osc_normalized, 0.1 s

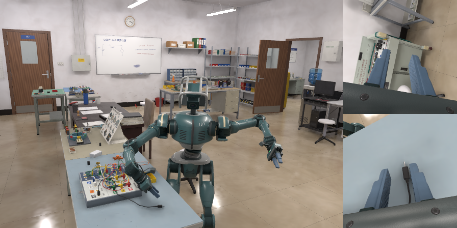R 555 -191 86, -19 63 -76, 96 26 -2, 30. L 399 502 233, 94 0 -35, -35 -20 -92, 30. Base. Camera 1821 -38 846, -97 -6 -23, -7 100 2

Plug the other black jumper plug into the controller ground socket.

[-0.005, 0.018, -0.073, 0.014, 0.001, -0.001, 0.46, 0.000, 0.000, 0.000, 0.000, 0.000, 0.000, 0.46, 0.000, 0.000, 0.000]
